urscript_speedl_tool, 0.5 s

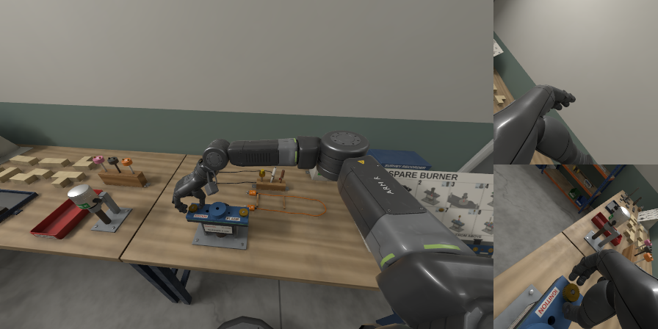R -177 454 336, 0 100 0, -99 0 -14, 35, tips 15 22 124, 24 72 126, 6 72 125, -10 40 66, -22 39 60. L -263 -18 187, 50 8 86, 84 19 -50, 96, tips 15 12 123, 21 -106 124, 4 -106 125, -13 -107 122, -28 -104 102. Base. Head -15 38. Camera 1429, 0 63 78, 100 -1 0

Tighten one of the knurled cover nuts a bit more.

speedl(in_tool([0.000, 0.000, 0.002, 0.00, 0.00, 0.00]), a=5) # right
rq_move(166) # right
set_thumb([0.000, 0.005, 0.001]) # right
set_index([0.000, -0.007, 0.000]) # right
set_middle([0.000, -0.005, 0.001]) # right
set_ring([0.000, 0.000, 0.000]) # right
set_little([0.000, 0.000, 0.000]) # right
speedl(in_tool([0.000, 0.000, 0.000, 0.00, 0.00, 0.00]), a=5) # left
rq_move(0) # left
set_thumb([0.000, 0.000, 0.000]) # left
set_index([0.000, 0.000, 0.000]) # left
set_middle([0.000, 0.000, 0.000]) # left
set_ring([0.000, 0.000, 0.000]) # left
set_little([0.000, 0.000, 0.000]) # left
set_base([0.000, 0.000, 0.000])
set_head([0.00, 0.00])
